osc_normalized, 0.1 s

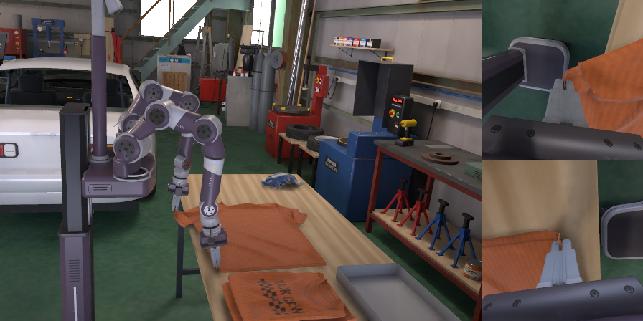R 361 -297 853, 18 0 -98, -98 0 -18, 3. L 258 217 860, -14 -1 -99, 99 -8 -14, 3. Base. Camera 55 -1736 1654, 24 93 -27, 97 -23 7

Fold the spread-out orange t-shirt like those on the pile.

[0.000, 0.000, 0.000, 0.000, 0.000, 0.000, 1.00, 0.006, 0.001, 0.006, 0.000, 0.000, 0.000, 0.98, 0.000, 0.000, 0.000]
